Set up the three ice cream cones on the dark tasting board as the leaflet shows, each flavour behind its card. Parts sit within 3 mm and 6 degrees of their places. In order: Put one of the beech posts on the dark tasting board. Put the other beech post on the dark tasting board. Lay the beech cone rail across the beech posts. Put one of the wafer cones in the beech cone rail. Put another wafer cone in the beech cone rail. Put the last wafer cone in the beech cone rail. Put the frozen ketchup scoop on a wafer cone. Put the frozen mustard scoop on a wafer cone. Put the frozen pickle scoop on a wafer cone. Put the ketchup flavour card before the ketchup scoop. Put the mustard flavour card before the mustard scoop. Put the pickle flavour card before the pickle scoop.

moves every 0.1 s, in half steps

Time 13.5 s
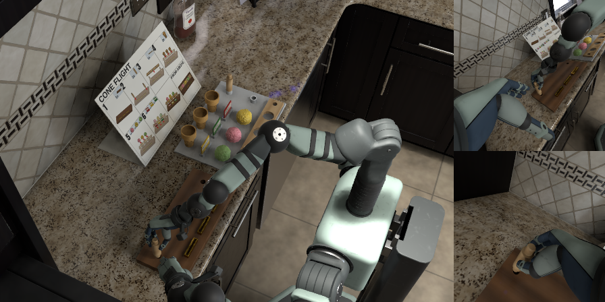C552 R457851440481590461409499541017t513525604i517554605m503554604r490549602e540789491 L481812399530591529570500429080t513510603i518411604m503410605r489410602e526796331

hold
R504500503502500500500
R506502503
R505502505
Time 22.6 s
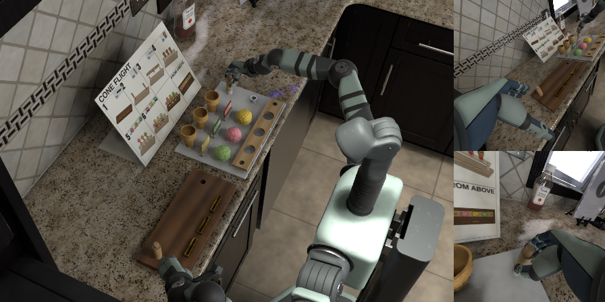C552 R511858612455589490476499597035t513516604i518563605m503564605r490564602e598798560 L481812400529591529570500429080t513510603i518411604m503410605r489410602e526796331

Rt500501500i500498500m500499500r500498500
Rt500505500i500494500m500495500r500495500
Rt500508500i500491500m500492500r500491500
Rt500509500i500494500m500490500r500495500
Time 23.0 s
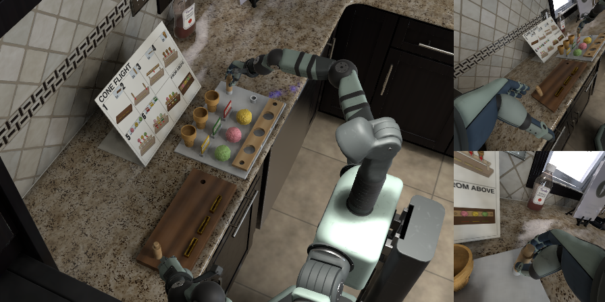C552 R511858612455589490476499597023t513522604i518556606m503557605r490557602e598798560 L481812400529591529570500429080t513510603i518411604m503410605r489410602e526796331

Rt500503500i500494500m500495500r500495500
Rt500499500i500499500r500495500
Rt501506498i500495498r500494500
Rt501515495i500492497m501497498
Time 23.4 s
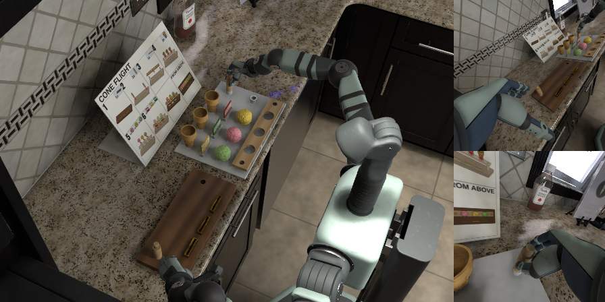C552 R511858612455589490476499597019t513523604i518554605m503555605r490551602e598798560 L481812400529591529570500429080t513510603i518411604m503410605r489410602e526796331

R502496498t502520494i500489497m501496498
R502484498t502518494
R502472498i499488496m500494498r500499500
R501464494m500493498
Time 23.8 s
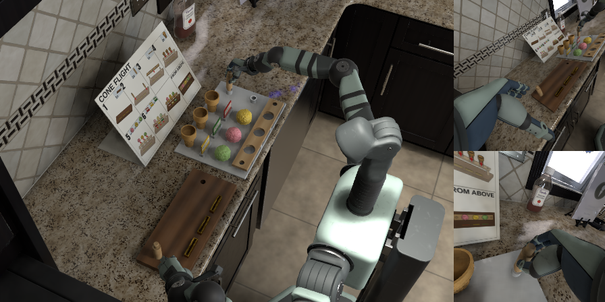C552 R511854612455589490476499597017t513525604i518554605m503555605r490550602e598797560 L481812400530591529570500429080t513510603i518411604m503410605r489410602e526796331

R498460486r500499500
R492452467500496500500
R489444448500494500500
R487436432500494500500
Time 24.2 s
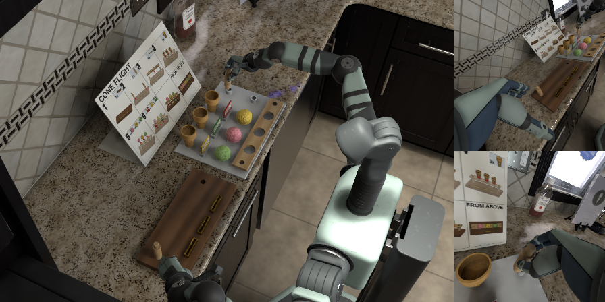C552 R509844604455589489473499596017t513525604i518554605m503555605r490549602e600793559 L481812400530591529570500429080t513510603i518411604m503410605r489410602e526796331

R486432423500492500500
R483436415500492500500
R482448411500492500500
R479464404500488500500
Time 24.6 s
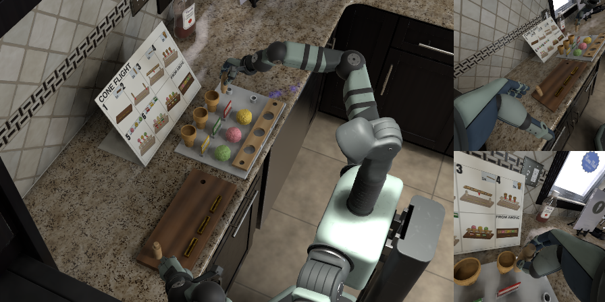C552 R505832586456589486468499595017t513525604i518554605m503555605r490549602e601786557 L481812400530591529570500429080t513510603i518411604m503410605r489410602e526796331

R479482402500484500500e487488494
R479496400500482500500e484494496
R479510400498482500500
R479520400498480500500
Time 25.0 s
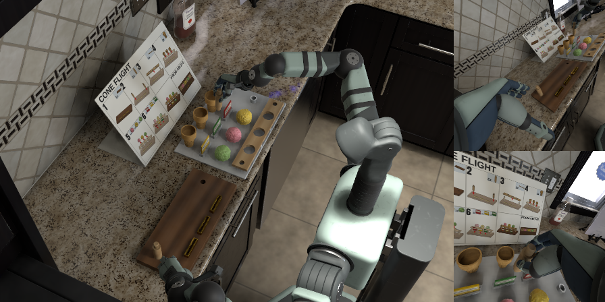C552 R500832564458589480456499590017t513525604i518554605m503555605r490549602e599783556 L481812400530591529570500429080t513510603i518411604m503410605r489410602e526796331

R479524400500482500500
R479526400500482500500
R477526400500482500500
R479526402500482500500
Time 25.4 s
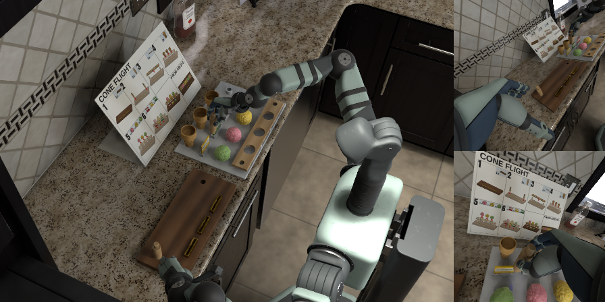C552 R496838543462589476445499583017t513525604i518554605m503555605r490549602e592782554 L481812400530591529570500429080t513510603i518411604m503410605r489410602e526796331

R479526402498482500500e452500485
R479524402498482500500e448502483
R479524402500482500500e446500478
R481524404500480502500
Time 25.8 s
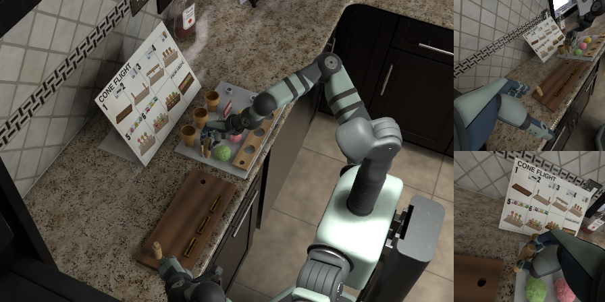C552 R491844522465589471434499575017t513525604i518554605m503555605r490549602e581781550 L481812400530591529570500429080t513510603i518411604m503410605r489410602e526796331

R482524409500480502500
R486522425
R491520446500494500500
R496520473
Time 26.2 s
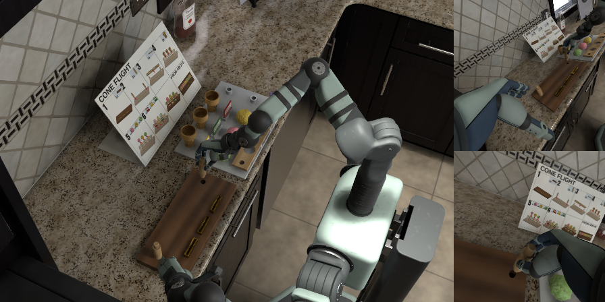C552 R489848508468589468428499570017t513525604i518554605m503555605r490549602e572781544 L481812399530591529570500429080t513510603i518411604m503410605r489410602e526796331

R501522492
R504514503
hold
hold
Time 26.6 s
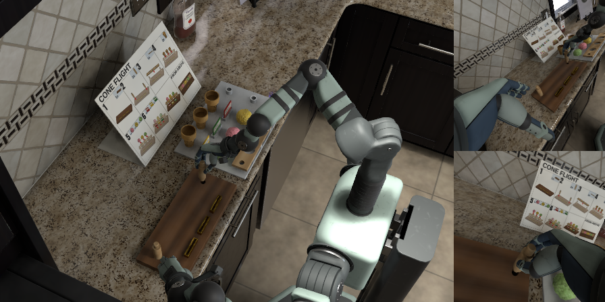C552 R488851508468589468428499570017t513525604i518554605m503555605r490549602e570782544 L481812400529591529570500429080t513510603i518411604m503410605r489410602e526796331

hold
Rt503517494
hold
hold
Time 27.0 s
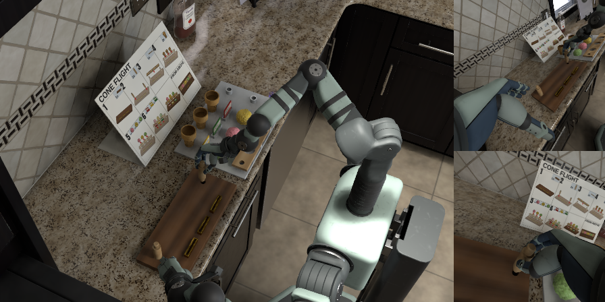C552 R488851508468589468428499570017t513525604i518554605m503555605r490549602e570782544 L481812399530591529570500429080t513510603i518411604m503410605r489410602e526796331

hold
hold
R504498503
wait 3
R504500501
R504504501502502500500
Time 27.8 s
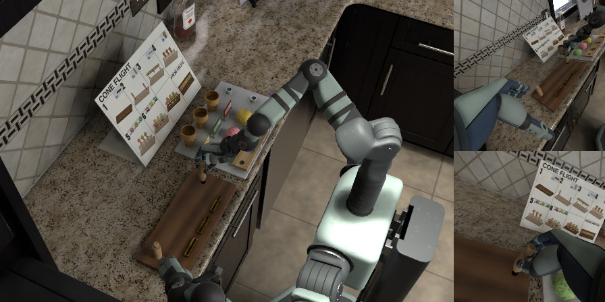C552 R489851508468589468428499570017t514525604i518554605m503555605r490549602e571782544 L481812400530591529570500429080t513510603i518411604m503410605r489410602e526796331

R504506499
R505506497504500499500
R504506499
R504504501
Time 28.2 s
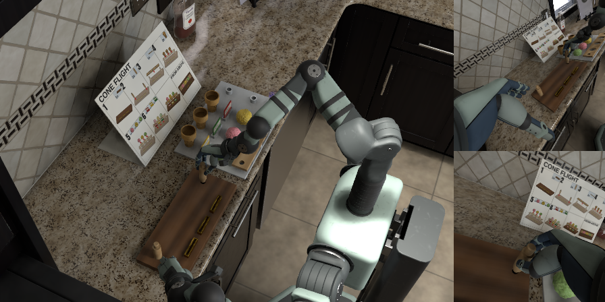C552 R489853507468590470429498570017t514525604i518554605m503555605r490549602e569782543 L481812399530591529570500429080t513510603i518411604m503410605r489410602e526796331

R504504501
R504506501
R504508501
R502508500
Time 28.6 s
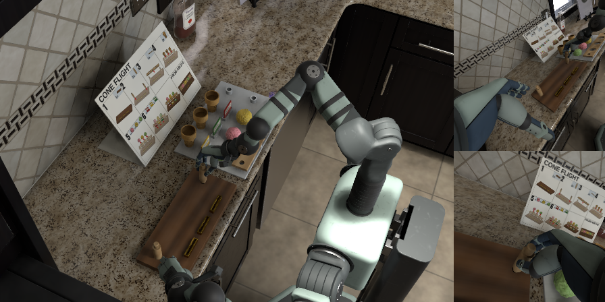C552 R489854507468590470429498570017t514525604i518554605m503555605r490549602e569783543 L481812400530591529570500429080t513510603i518411604m503410605r489410602e526796331

R502508500
R502510500
R504510501
R504508503
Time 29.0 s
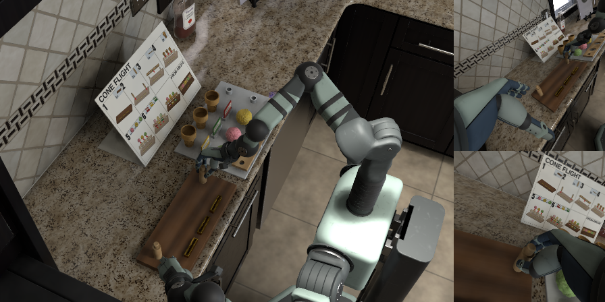C552 R489856507468590470429498570017t514525604i518554605m503555605r490549602e568784543 L481812400530591529570500429080t513510603i518411604m503410605r489410602e526796331

R504508503
R504510501
R502508500t501516495m500493497
hold
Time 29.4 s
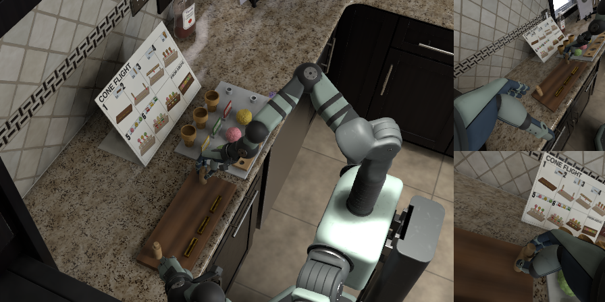C552 R489858507468590470429498570017t514525604i518554605m503554605r490549602e567785543 L481812400530591529570500429080t513510603i518411604m503410605r489410602e526796331

R504498501
hold
hold
hold
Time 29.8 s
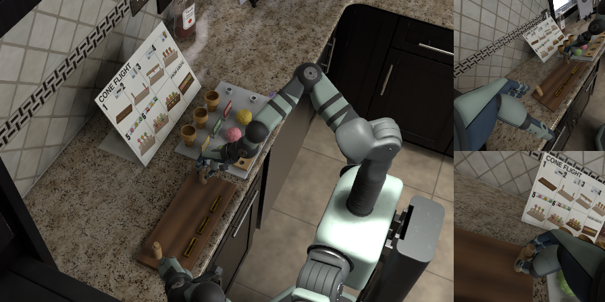C552 R489858507468590470429498570017t513524604i518554605m503554605r490549602e568785543 L481812400530591529570500429080t513510603i518411604m503410605r489410602e526796331

hold
hold
R502500502t501516495i499490497m501495498
Rt500507498i499495499m500498499
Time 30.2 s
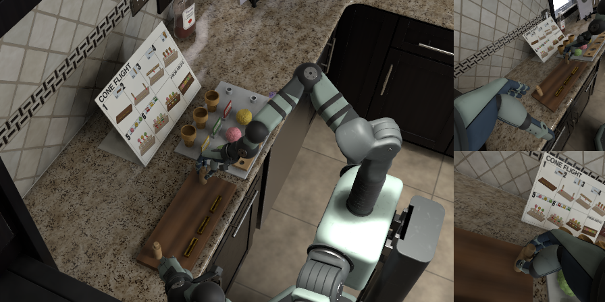C552 R489858507468590470429498570017t513524604i518554605m503554605r490549602e568785543 L481812400530591529570500429080t513510603i518411604m503410605r489410602e526796331

Rt500499500i501500500m499500500
Ri500501500m500501500r500501500
hold
Rt500499500i500501500m500501500r500502500
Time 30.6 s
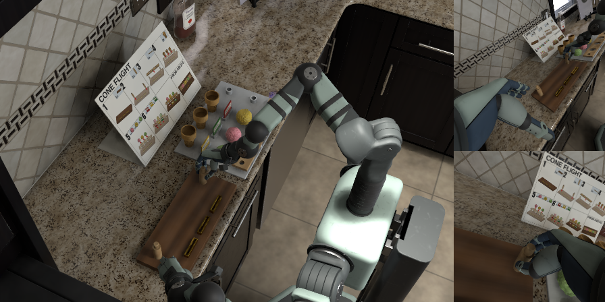C552 R489858507468590470429498570020t514522604i518556606m503555605r490550602e568785543 L481812400530591529570500429080t513510603i518411604m503410605r489410602e526796331

Rt500498500i500502500m500502500r500503500
Rt500494500i500506500m500506500r500507500
Rr500509500
Rt499496500r500509500
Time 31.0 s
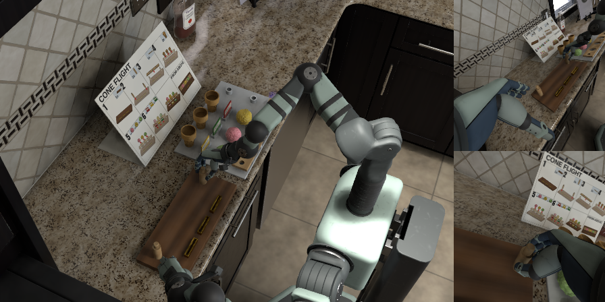C552 R489858508468590470429498570030t513518604i518561606m503560605r490556602e568785543 L481812400530591529570500429080t513510603i518411604m503410605r489410602e526796331

Rm500502500r500506500
hold
hold
R504488501i500501500m501501501r500502500
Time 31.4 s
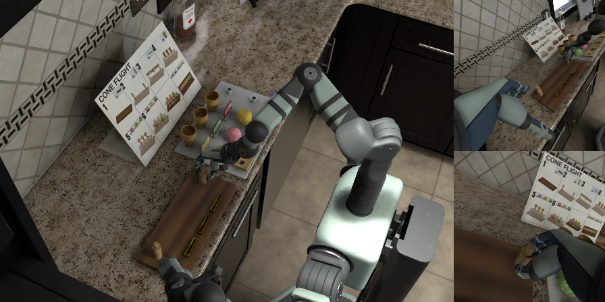C552 R489858507468590470429498570033t513516604i518562606m503562605r490562602e568785543 L481812400530591529570500429080t513510603i518411604m503410605r489410602e526796331

R506472503r500501500
R509454505t500497500i500503500m500503500r500503500
R513442510
R522452519
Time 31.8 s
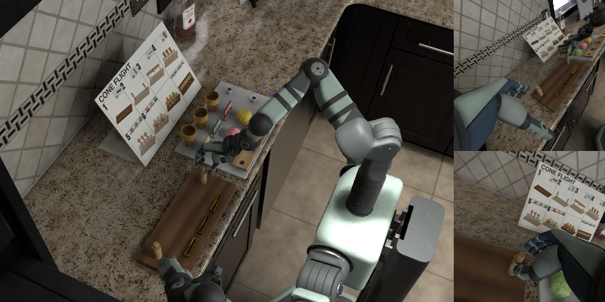C552 R490848509468590470429498570038t513514604i518565606m503565605r490565602e571780543 L481812399530591529570500429080t513510603i518411604m503410605r489410602e526796331

R532474533t500499500
R537494539500496500500t500497500i500503500m500502500r500503500
R535500537502492498500t500499500i500501500m500501500r500501500
R535502537505488497500t500497500i500503500m500503500r500503500
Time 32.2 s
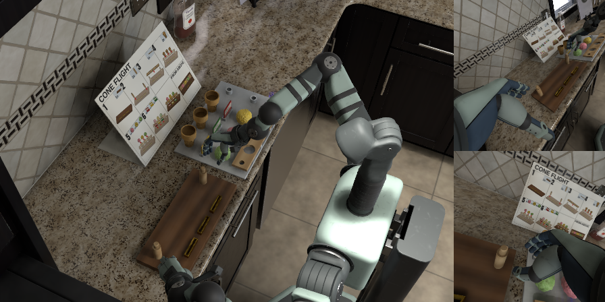C552 R497847516470590470426498567042t512512604i518566606m503566605r490567602e581780549 L481812400530591529570500429080t513510603i518411604m503410605r489410602e526796331

R537502537505488497500t500500501i499500500m500501500r500500499
R543504542505488497500t500496500i499504500m500504500r500503500
R548504549505486497500t500499500i500501500m501500500r500501500e566530531
R551504555505486495500t500497500i500503500m500503500r500504500e573536530
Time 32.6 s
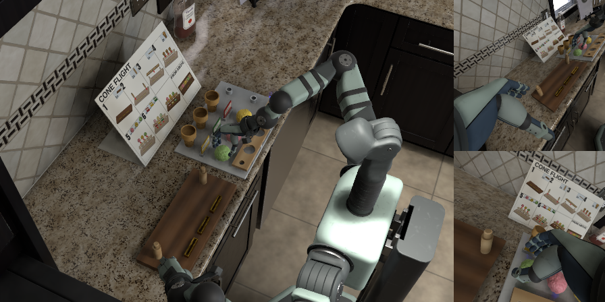C552 R506848526475592471420497560047t512510604i518569606m504569605r490569602e594784555 L481812399530591529570500429080t513510603i518411604m503410605r489410602e526796331

R555504558505486495500t500499500i500501500m500501500r500501500
R555506558505488497500t500496500i500504500m500504500r500504500
R553504556503488496500t500499500i500501500m500501500r500501500
R549506551503488494500t500496500i500503500m500503500r500503500
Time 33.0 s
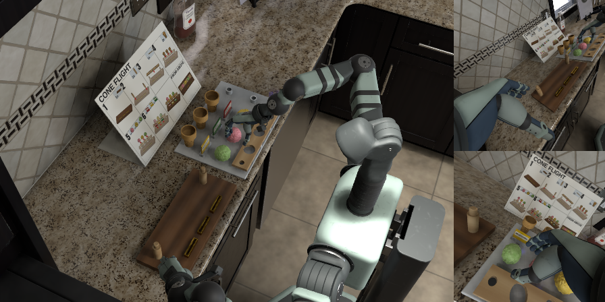C552 R517849538480594471415498552052t512507605i518572606m503572605r489572602e610792560 L481812400530591529570500429080t513510603i518411604m503410605r489410602e526796331

R544504546505486497500t500499500i500501500m500501500r500501500
R539506540505486497500t500496500i500504500m500504500r500504500
R534506535505488497500t500499500i500501500m500501500r500501500
R535510537505490497500t500496500i500504500m500504500r500504500
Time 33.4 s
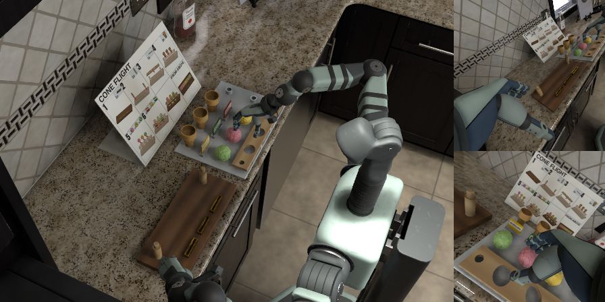C552 R524850547485595473410498544057t512504605i518574606m503574605r489575602e620798561 L481812400530591529570500429080t513510603i518411604m503410605r489410602e526796331

R539512542503492496500t500493500i500506500m500507500r500506500
R546518547503494496500t500491500i500509500m500509500r500509500
R551526552502496498500
R546528545500496498500
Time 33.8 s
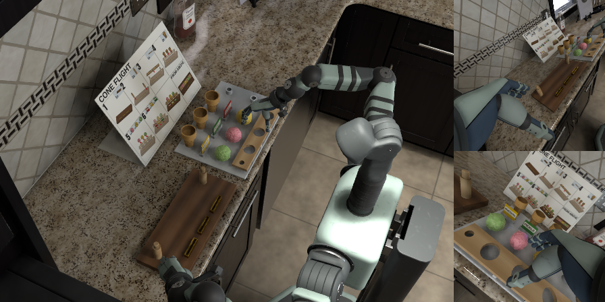C552 R534855557488596474408499540076t512495605i518584606m503583605r489584602e629805560 L481812400530591529570500429080t513510603i518411604m503410605r489410602e526796331

R532524533500496498500
R518514517
R507506505
hold
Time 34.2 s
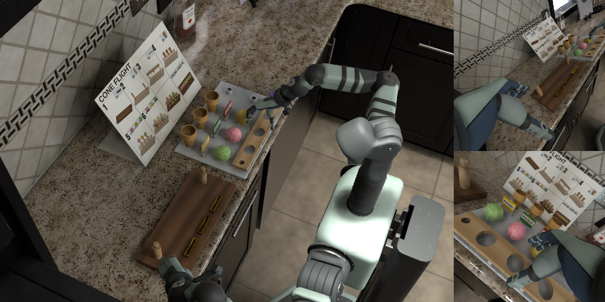C552 R537858560489596474408500538076t512495605i518584606m503583605r489584602e633808559 L481812400530591529570500429080t513510603i518411604m503410605r489410602e526796331

hold
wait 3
R500498498
hold
hold
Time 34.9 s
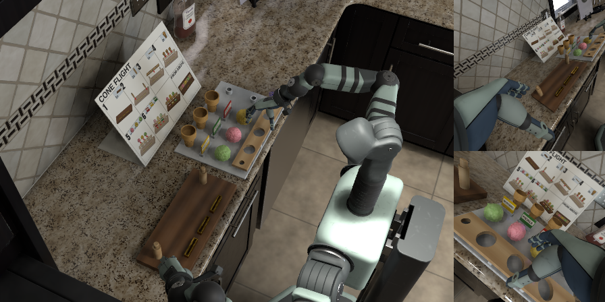C552 R536858560489596474408500538076t512495605i518584606m503583605r489584602e632808559 L481812400529591529570500429080t513510603i518411604m503410605r489410602e526796331

R501504496m500499500r500499500
R499512492t501503500i500497500m500497500r500497500
R497522490502500502500t501504501i500499500m500499500
R495528489t500510501i500496501m500497500r500496500
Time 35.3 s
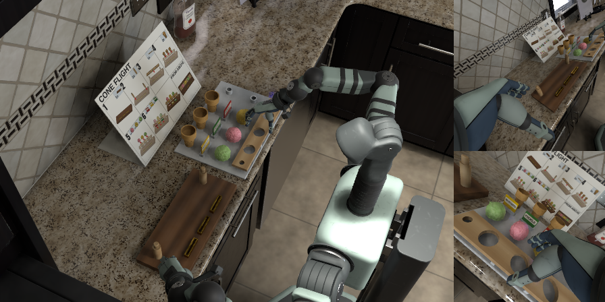C552 R536861559488596474408499538071t513498605i518582606m503582605r489581602e632809559 L481812400529591529570500429080t513510603i518411604m503410605r489410602e526796331

R495530489t500501500i500499500r500498500
R495530489t500501499i500497499m500497500r500498500
R497528492i500499499
R499522494t500499500i500502500
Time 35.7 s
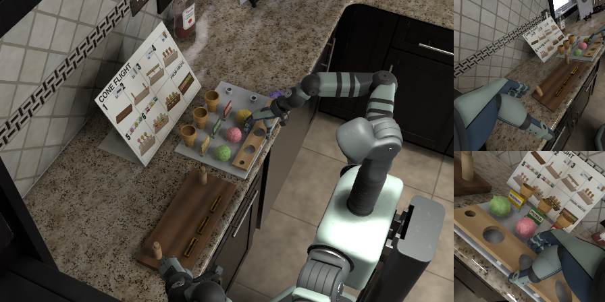C552 R534867557488596474408499538066t513501605i518579605m503579605r489579602e631809560 L481812400529591529570500429080t513510603i518411604m503410605r489410602e526796331

Rt500507500i500497500m500497500
R503502496t500500499i500498500m500499500
Rt500499499
Rt500499500m500497500r500496500
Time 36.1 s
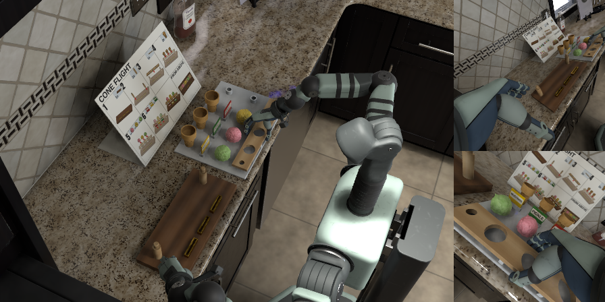C552 R534868556488596474408499538063t513502604i518578606m503577605r489579602e631809560 L481812400529591529570500429080t513510603i518411604m503410605r489410602e526796331

Rt500504500i500497500m500495500r500493500
Rt500506500i500493500m500495500
Rt500505500i500490500m500495500r500495500
Rt500501500i500496500m500495500r500495500
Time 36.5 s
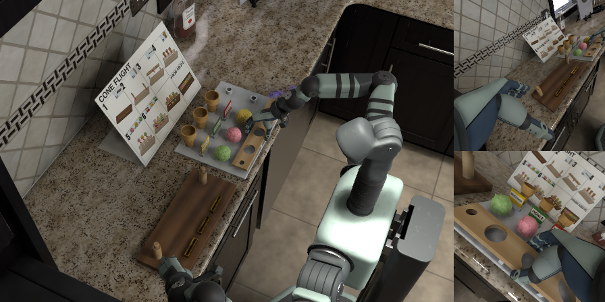C552 R534868556488596474408499538054t513505604i518571606m503571605r490571602e631809560 L481812400529591529570500429080t513510603i518411604m503410605r489410602e526796331

Rt500505500i500500499m500499500
Rt501515500i500496500m500498500r500497500
Rt501524497i500491499m500496499
R502492500t501525497i500488500m500494499r500497500
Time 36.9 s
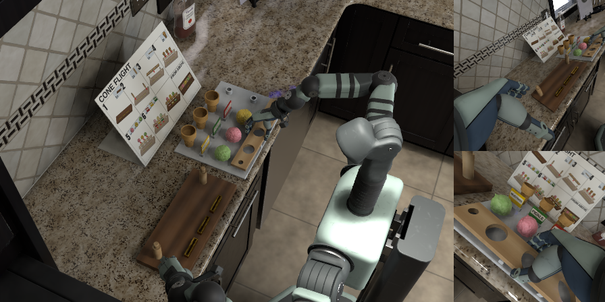C552 R535868556488596474408499538051t513508605i518572605m503571605r489570602e631809560 L481812400529591529570500429080t513510603i518411604m503410605r489410602e526796331

R500480500t500525496i500486499m500492499
R497460495
R494442487
R480434469
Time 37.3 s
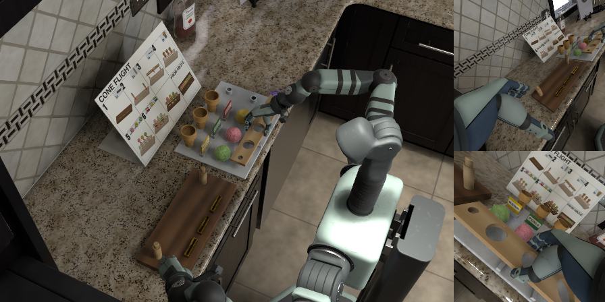C552 R533860555488596474408499539051t513508605i518571605m503571605r489571602e630807560 L481812400529591529570500429080t513510603i518411604m503410605r489410602e526796331

R461438446
R447450430
R442460423
R441466419e418444497
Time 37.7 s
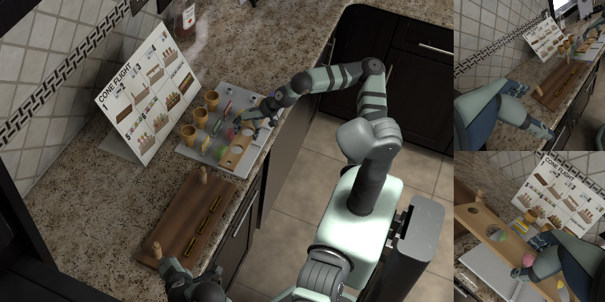C552 R522850540488596474408499538051t513508605i518571605m503571605r489571602e619796560 L481812400530591529570500429080t513510603i518411604m503410605r489410602e526796331

R441468417e412450492
R441470417e409446483
R441470419500500502500
R441470419
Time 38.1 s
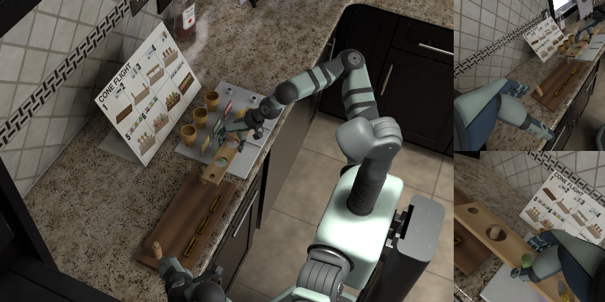C552 R509844523488596474408499538051t513508605i518571605m503571605r489571602e600784557 L481812400529591529570500429080t513510603i518411604m503410605r489410602e526796331

R441472419
R441472419
R442470419
R442470419e421470441
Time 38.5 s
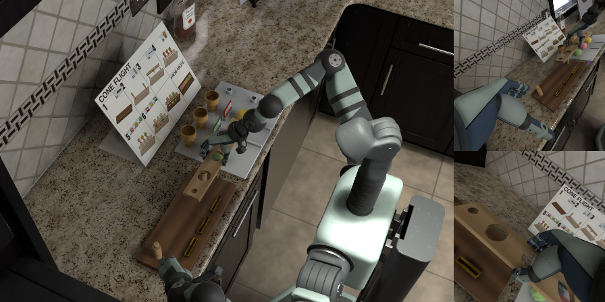C552 R497838505488596474408499538051t513508605i518571605m503571605r489571602e582774546 L481812400530591529570500429080t513510603i518411604m503410605r489410602e526796331

R442470419e424478437
R442476421e426482433
R442478421e431486430
R446488424
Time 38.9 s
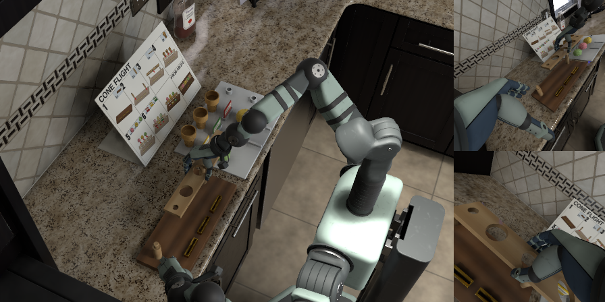C552 R484834488489596474408499538051t513508605i518571605m503571605r489571602e567770532 L481812400529591529570500429080t513510603i518411604m503410605r489410602e526796331

R449498428
R452512435
R458528442
R468538453
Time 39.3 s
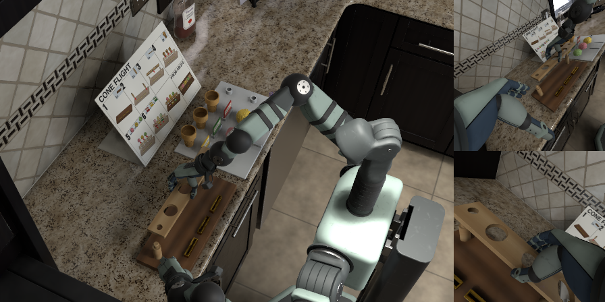C552 R474838474489596475408499538051t513508605i518571605m503571605r489571602e555771518 L481812399530591529570500429080t513510603i518411604m503410605r489410602e526796331

R478536469
R488530482
R497524494
R502518498
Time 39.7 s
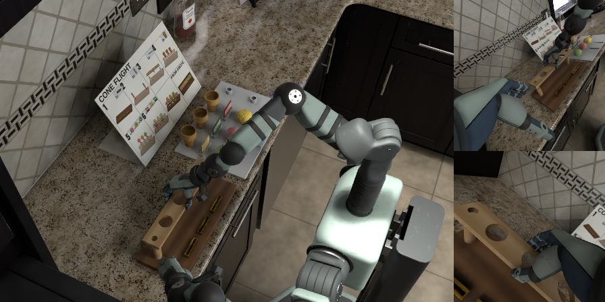C552 R471844471488596474408499539051t513508605i518571605m503571605r489571602e551775513 L481812400530591529570500429080t513510603i518411604m503410605r489410602e526796331

hold
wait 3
R504498503
hold
hold
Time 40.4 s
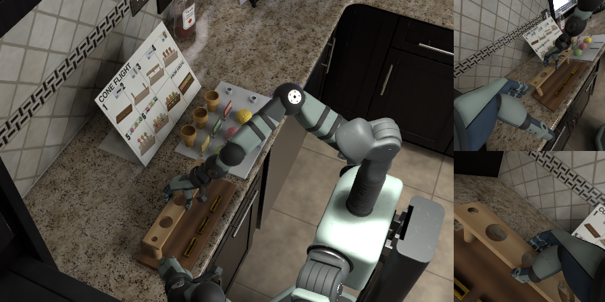C552 R471845471488596474408499538051t513508605i518571605m503571605r489571602e550776513 L481812400530591529570500429080t513510603i518411604m503410605r489410602e526796331

R504498501t499524496i499486499r501496499
hold
hold
hold
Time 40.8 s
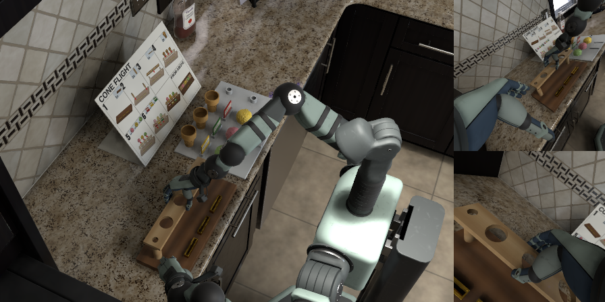C552 R471845471488596474408499539051t512508605i517571605m503571605r490571602e550776513 L481812400530591529570500429080t513510603i518411604m503410605r489410602e526796331

R506498503
hold
hold
hold
R502498500
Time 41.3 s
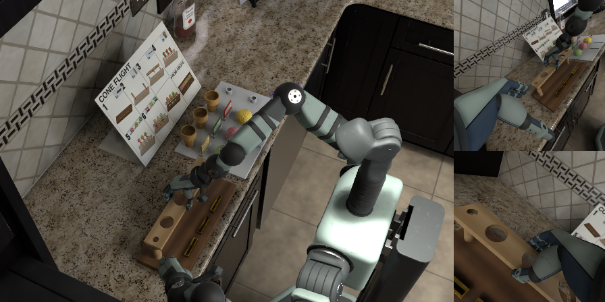C552 R471845471488596474408499539051t512508605i517571605m503571605r490571602e550776514 L481812400530591529570500429080t513510603i518411604m503410605r489410602e526796331

R502500498
R504504499
R504506499
R504508501
